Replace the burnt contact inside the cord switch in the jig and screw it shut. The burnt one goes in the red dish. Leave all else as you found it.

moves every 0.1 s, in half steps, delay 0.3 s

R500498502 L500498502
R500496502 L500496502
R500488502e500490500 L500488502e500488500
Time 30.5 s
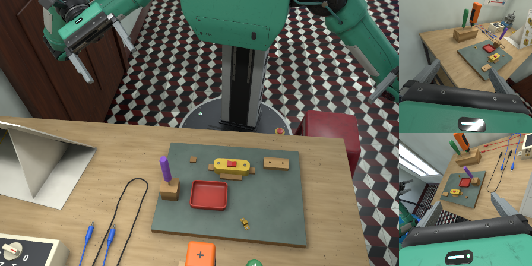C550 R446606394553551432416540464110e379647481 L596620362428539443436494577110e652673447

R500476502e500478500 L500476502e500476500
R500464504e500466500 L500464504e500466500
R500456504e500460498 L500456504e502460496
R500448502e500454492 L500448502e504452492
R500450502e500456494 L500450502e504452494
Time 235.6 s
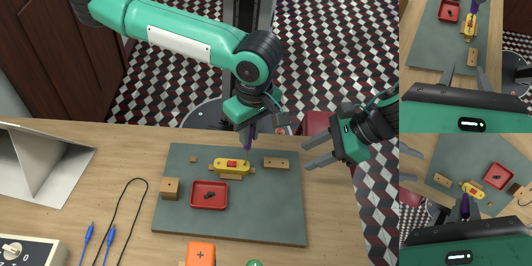C550 R521633359500600500416500445016e443572410 L554646358434575508511500599046e661585411

R498500504502618500500
R498500506502618500500
R498498506502604500500e508522504
R500492504502532500500
R500486502500452500500
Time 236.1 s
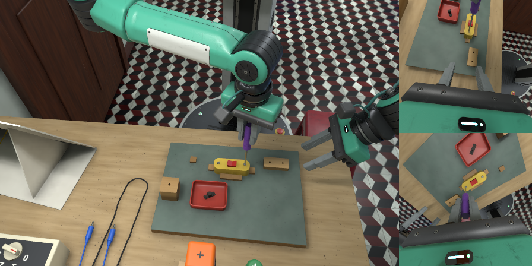C550 R520633360500600499414500551016e443576411 L554646358434575508511500599046e661585411

R498488502500406500500
R498494504500388500500
R498498504500384498500
R498498504500384498500
R498498504498382498500
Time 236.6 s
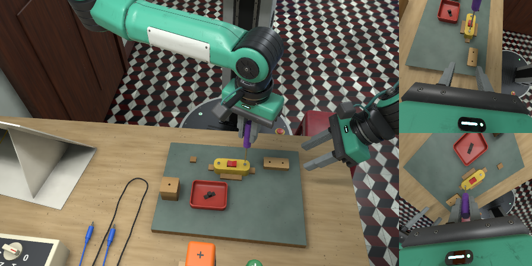C550 R520631360500600500411499545016e443576411 L554646358434574508511500599046e661584411

R500496502498382498500
R500496504500382500500
R498498504500382500500
R498498504500382500500
R498498504500382500500
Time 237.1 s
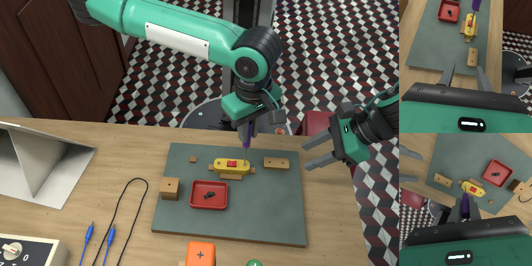C550 R520631360500600500420500440016e442571410 L554646358434575508511500599046e661584411

R498500504500382498500
R498500504500382498500
R498500504500382500500
R500498504500390500500
R500498502500432500500
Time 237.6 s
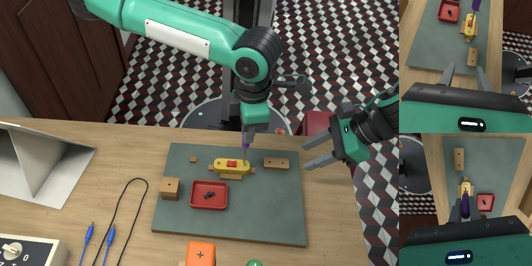C550 R520631360500600500519500402016e442568410 L554646358434574508511500599046e661584411

R498498502500476500500
hold
hold
hold
hold
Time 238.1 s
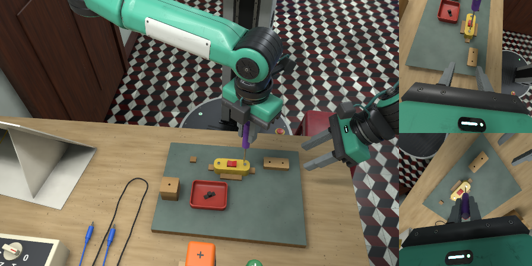C550 R520631360500600500574500433016e442566410 L554646358434574508511500599046e661584411

R502500504
R502502504498504500500
R502502502
R504500500
hold
R504500502500502500500
R500498502500516498500
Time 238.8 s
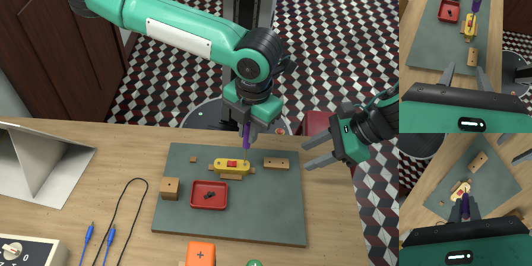C550 R521632361500600500573500432016e442566410 L554646358434574508511500599046e661584411

R496500504500538498500
R496500502500572498500e500516502
R498500500500602500500
R500500500500616502500
R498500502500618502500
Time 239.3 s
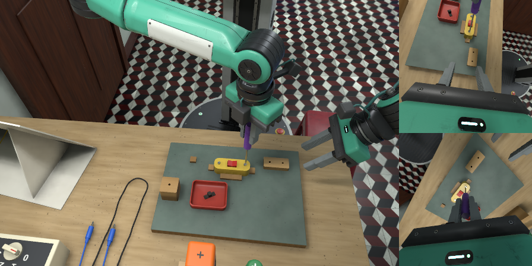C550 R521632360500600500563500422016e443567410 L554646358434575508511500599046e661584411

R498500502498618500500
R496500502500618500500
R496500502500616500500
R496500502500616502500
R498500504502618502500
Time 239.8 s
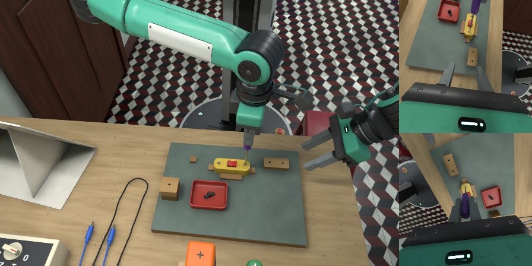C550 R521633360500600500474500403016e443570410 L554646358434574508511500599046e661584411

R496500504502618500500e506522502
R496500504500618500500
R498500506502618500500
R498500506502618500500
R498500506502618500500
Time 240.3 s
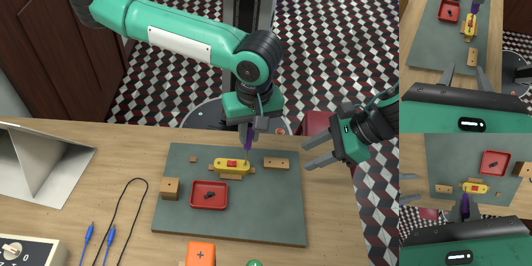C550 R521633360500600500402500481016e443574411 L554646358434574508511500599046e661585411

R498500506502618500500
R500498506502602500500
R500492504502530500500
R500486504502452498500
R500488502500408498500
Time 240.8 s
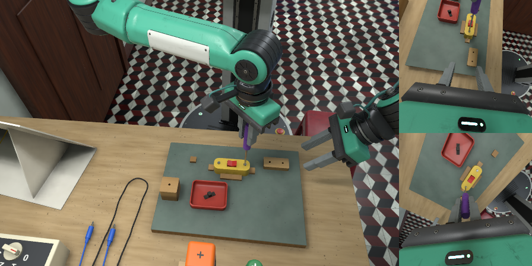C550 R520633360500600499440501580016e443578412 L554646358434574508511500599046e661585411

R498494502500390500500
R498498504500384500500
R500498504498382500500
R500498504498382498500
R498496504500382498500
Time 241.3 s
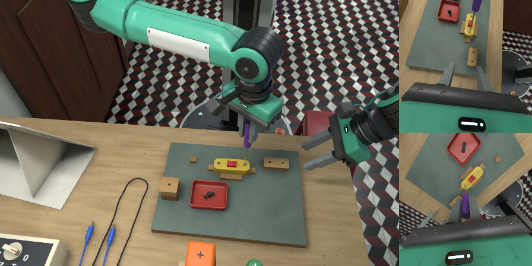C550 R521631360500600500427500569016e443576411 L554646358434575508511500599046e661585411

R498496504500382500500e500494500
R498498504500382500500
R500500504500382500500
R500500502500382498500
R498498504500382498500
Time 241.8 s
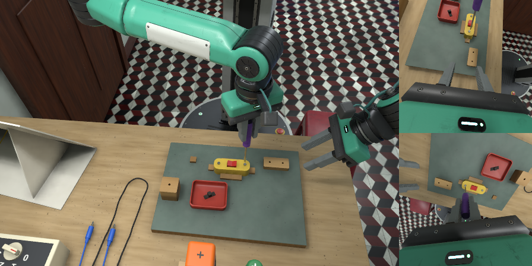C550 R520631360500600500411500454016e442572411 L554646358434575508511500599046e661585411

R498498504500382500500
R498500504500382500500
R500500504500390498500
R498498502500432498500
R498498502500476500500
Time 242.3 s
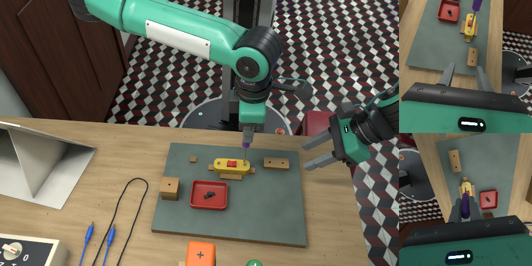C550 R521631361500600500502500400016e442569410 L554646358434575508511500599046e661585411

hold
hold
R500500502498504500500
R500502502498508500500
R502500502500506500500
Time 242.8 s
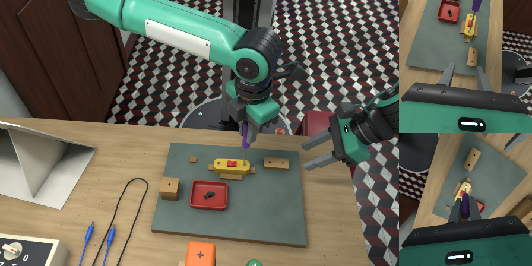C550 R521632361500600500553500415016e442568410 L554646358434575508511500599046e661585411

R502498500
R502498500
R502500500500504500500
R500500502500520500500
R496500504498542500500
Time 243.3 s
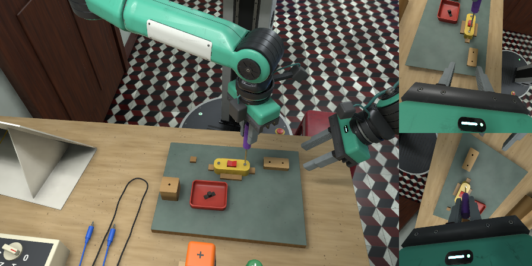C550 R521632360500600500550500413016e443568410 L554646358434575508511500599046e661585411

R496500504498574500500
R498500502500602500500
R500500500500614500500
R500500502500618500500
R498500502500618500500
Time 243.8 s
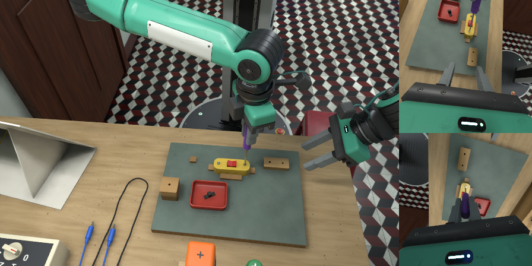C550 R521632360500600500528500404016e443569410 L554646358434574508511500599046e661585411

R498500502500618500500e504524504
R498500502500618500500
R498498504500618500500
R496498504500618500500
R498500504500618500500
